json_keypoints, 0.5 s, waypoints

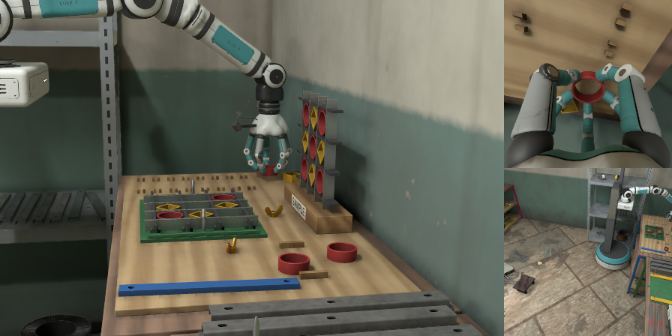R 747 186 49, 0 0 -100, 63 78 0, 49, tips 0 -32 146, 31 -10 146, 19 27 146, -19 26 146, -30 -10 146. Base. Camera 400 -1490 414, 17 96 -21, 98 -17 1
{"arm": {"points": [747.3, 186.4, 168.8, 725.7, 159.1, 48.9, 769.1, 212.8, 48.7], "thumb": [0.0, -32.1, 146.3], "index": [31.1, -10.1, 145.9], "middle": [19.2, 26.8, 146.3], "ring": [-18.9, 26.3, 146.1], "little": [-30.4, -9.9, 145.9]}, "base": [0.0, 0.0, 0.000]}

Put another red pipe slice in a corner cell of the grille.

{"arm": {"points": [640.2, 81.3, 220.3, 623.2, 59.7, 100.4, 657.4, 102.1, 100.2], "thumb": [0.0, -22.1, 142.7], "index": [17.3, -5.4, 140.4], "middle": [10.8, 13.9, 140.6], "ring": [-10.7, 14.5, 140.5], "little": [-16.8, -5.3, 140.5]}, "base": [0.0, -0.1, 0.000]}
